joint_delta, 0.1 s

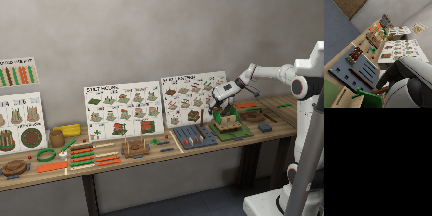R joints 5 12 96 26 78 -136, 633 105 122, 27 7 -96, 7 99 10, 36, tips 21 27 176, 22 106 178, 9 62 105, -14 57 93, -30 55 83. Torso joints 312. Base. Camera -592 793 871, 85 -25 -46, -29 -96 -1

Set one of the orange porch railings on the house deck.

R500500500500500500499t500500500i499499500m500500500r500500500l500501502 B500500500
